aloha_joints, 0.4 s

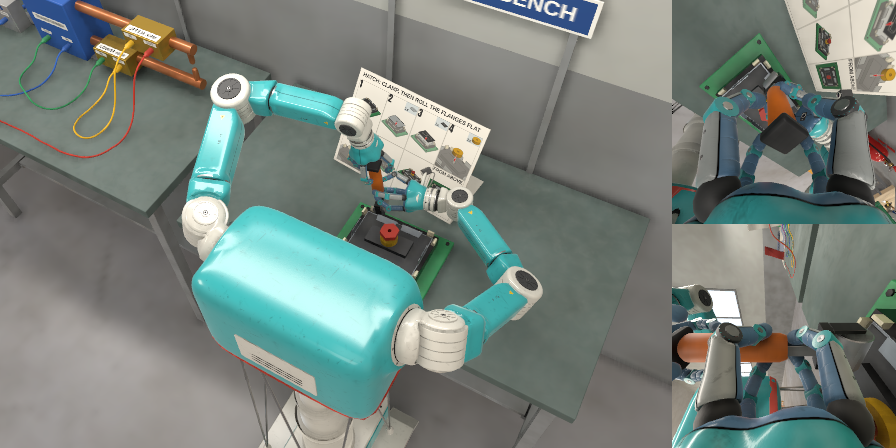R joints 54 28 -58 77 -36 48 -47, 448 61 179, -20 97 -10, -63 -21 -75, 28, tips 0 -26 122, 14 0 122, 0 15 122, -28 0 122. L joints 95 46 -71 108 -89 82 93, 441 73 275, 21 -15 -97, 96 19 19, 58, tips 0 35 123, 35 0 123, 0 -37 123, -34 0 123. Torso joints 512. Base. Camera -478 -401 1522, 48 31 -82, 50 -87 -4
[1.653, 0.798, -1.236, 1.888, -1.545, 1.428, 1.627, 0.46, 0.000, 0.035, 0.123, 0.035, 0.000, 0.123, 0.000, -0.037, 0.123, -0.034, 0.000, 0.123, 0.938, 0.483, -1.018, 1.350, -0.635, 0.841, -0.820, 0.22, 0.000, -0.026, 0.122, 0.014, 0.000, 0.122, 0.000, 0.015, 0.122, -0.028, 0.000, 0.122, 0.512, 0.000, 0.000, 0.000]

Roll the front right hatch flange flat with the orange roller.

[1.658, 0.801, -1.232, 1.890, -1.538, 1.433, 1.628, 0.46, 0.000, 0.036, 0.123, 0.036, 0.000, 0.123, 0.000, -0.036, 0.123, -0.036, 0.000, 0.123, 0.939, 0.485, -1.018, 1.354, -0.634, 0.839, -0.818, 0.11, 0.000, -0.004, 0.111, -0.015, 0.001, 0.101, 0.001, -0.016, 0.100, 0.002, 0.001, 0.106, 0.512, 0.000, 0.000, 0.000]
